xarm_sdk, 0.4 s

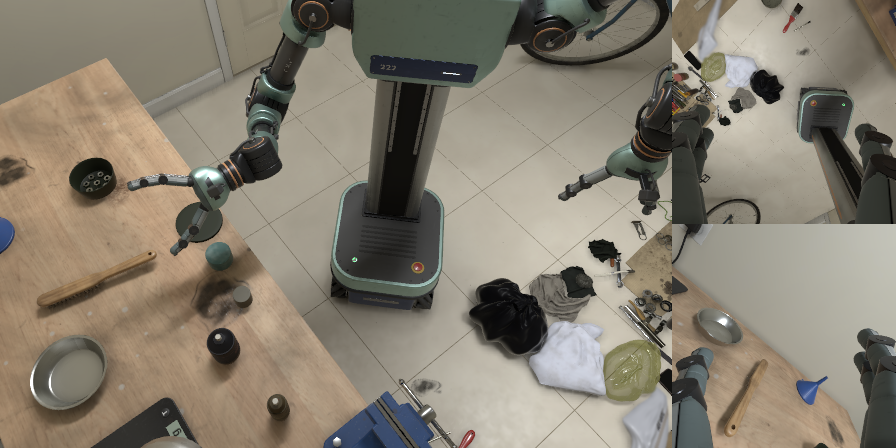R 545 -481 1118, 68 -73 -5, -47 -48 74, 126, tips 0 -75 146, 12 74 147, -12 74 147. L 411 362 1158, 0 0 -100, 0 -100 0, 126, tips 0 75 145, 12 -74 147, -12 -74 147. Camera 1001 -66 1948, -51 -7 -86, -14 99 0
right.set_servo_cartesian([544.7, -480.8, 1118.5, 94.1, -42.0, 39.9])
right.set_gripper_position(850)
right.move_thumb(0.0, -74.9, 145.6)
right.move_index(11.5, 73.7, 146.7)
right.move_middle(-11.5, 73.7, 146.7)
left.set_servo_cartesian([411.2, 362.3, 1158.3, -180.0, 0.1, 0.0])
left.set_gripper_position(850)
left.move_thumb(0.0, 75.2, 145.4)
left.move_index(11.5, -74.1, 146.5)
left.move_middle(-11.5, -74.1, 146.5)

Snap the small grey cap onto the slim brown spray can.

right.set_servo_cartesian([558.7, -459.9, 1059.5, 137.9, -54.3, 4.3])
right.move_index(11.5, 73.6, 146.8)
right.move_middle(-11.5, 73.6, 146.8)
left.set_servo_cartesian([411.0, 362.1, 1158.4, -180.0, 0.0, 0.0])
